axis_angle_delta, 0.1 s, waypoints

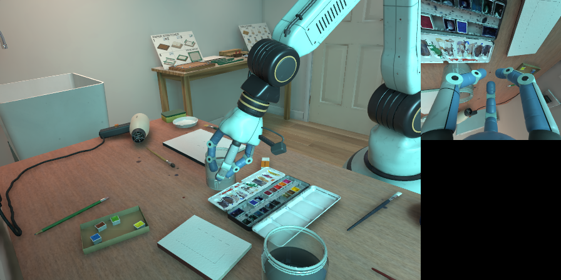R 418 -195 92, 32 -29 -90, 88 -26 40, 20, tips 0 -18 146, 16 9 146, -16 9 147. Base. Camera 784 232 409, -57 -72 -39, -76 65 -7

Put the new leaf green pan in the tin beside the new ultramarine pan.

position: 6.5 -3.8 0.4; rotation: 0.29 -0.95 -0.09 4.5; gripper: 2.0; thumb: 0.0 0.0 0.0; index: -0.1 0.0 0.0; middle: 0.1 0.0 0.0
base: 0.0 0.0 0.0
